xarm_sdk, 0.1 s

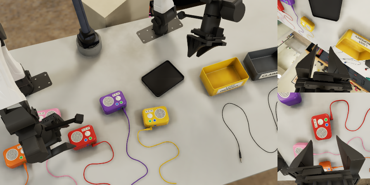R 349 -223 79, 5 29 -96, 99 -11 2, 75. L 311 274 155, 48 -43 -77, 13 90 -42, 38. Camera 746 -201 1041, -40 23 -89, 49 87 1
right.set_servo_cartesian([349.1, -223.3, 79.0, 178.9, -16.8, 84.2])
right.set_gripper_position(847)
left.set_servo_cartesian([311.0, 274.2, 155.2, -151.4, 29.4, -173.6])
left.set_gripper_position(431)

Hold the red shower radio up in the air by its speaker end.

right.set_servo_cartesian([348.6, -228.3, 71.4, 181.0, -16.5, 81.8])
